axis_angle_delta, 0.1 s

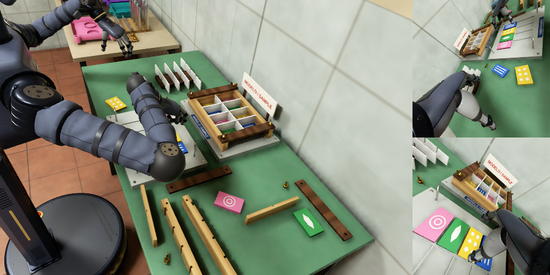R 459 -178 92, 0 1 -100, 98 -18 0, 87, tips 15 -4 125, 23 97 126, 6 100 126, -10 40 63, -21 39 57. L 460 270 173, 0 0 -100, -58 82 0, 96, tips 15 12 123, 21 -106 124, 4 -106 125, -13 -107 122, -28 -104 102. Base. Camera 37 -884 801, 48 55 -68, 80 -59 9

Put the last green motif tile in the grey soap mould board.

right position: -0.2 -4.8 2.7; rotation: 0.54 0.84 0.00 0.1; gripper: 7.1; thumb: 0.0 0.8 0.0; index: 0.0 -0.8 0.0; middle: 0.0 -0.9 0.0; ring: 0.0 0.0 0.3; little: 0.0 0.0 0.3
left position: 0.0 -0.1 0.0; rotation: 0.95 -0.32 0.02 0.1
base: 0.0 0.0 0.0
